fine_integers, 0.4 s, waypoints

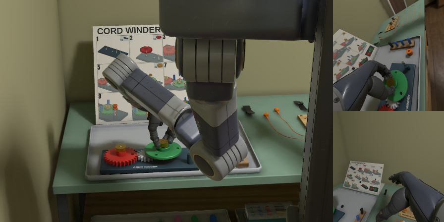R 568 -12 1089, 16 68 -72, 92 15 35, 96, tips 15 -12 123, 21 106 124, 4 106 125, -13 107 122, -28 104 102. L 470 356 869, 0 1 -100, -81 59 0, 22, tips 17 -29 124, 24 -66 125, 6 -65 126, -10 -41 56, -22 -42 51. Base. Camera -781 150 1499, 91 14 -40, 15 -99 -1
56751,-1212,108868,-15839,-21384,-9927,9600,1493,-1204,12306,2112,10564,12424,394,10632,12533,-1255,10668,12163,-2814,10435,10223,46995,35564,86926,-14148,27997,58,2207,1656,-2851,12439,2388,-6571,12524,638,-6547,12575,-1039,-4148,5636,-2182,-4169,5120,0,0,0

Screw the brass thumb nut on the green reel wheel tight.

56729,-1227,108877,-15831,-21379,-9939,9600,1492,-1200,12307,2113,10562,12425,393,10631,12533,-1256,10666,12164,-2815,10434,10224,46944,35504,86867,-20459,23898,89,3073,1586,-2489,12442,2385,-6919,12520,637,-7011,12577,-997,-4092,5698,-2138,-4171,5100,10,10,-1
